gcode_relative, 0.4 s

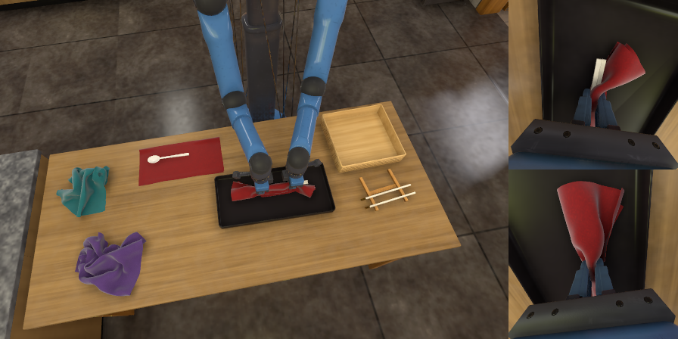R 581 -146 28, 1 0 -100, -100 3 -1, 13. L 584 -16 28, 0 0 -100, 100 -3 0, 13. Base. Camera 1021 -232 1121, -44 6 -90, 18 98 -2

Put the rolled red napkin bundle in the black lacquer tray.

T1 G91 G1 X-16.2 Y-3.5 Z-4.0 A0.0 B0.0 C0.0 S11.5
T2 G91 G1 X-16.5 Y-3.5 Z-4.0 A0.0 B0.0 C0.0 S10.9
